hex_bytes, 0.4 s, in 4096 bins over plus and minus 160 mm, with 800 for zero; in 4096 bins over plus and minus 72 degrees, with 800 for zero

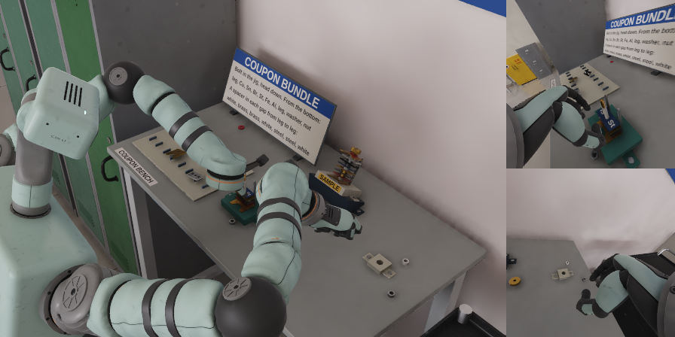R 159 781 806, 8 93 37, 98 0 -21, 11, tips 15 23 90, 14 56 91, 5 37 62. L -38 862 1043, 36 90 25, 58 0 -82, 17, tips 14 -19 91, 14 -61 92, 6 -37 62. Base. Camera 937, 0 61 79, 100 0 0

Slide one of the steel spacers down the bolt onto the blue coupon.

800800800800800800DEF8008008008008008008008008005748B58B87BF7E18A2D4980E7C580180380E7FF800800800800800800
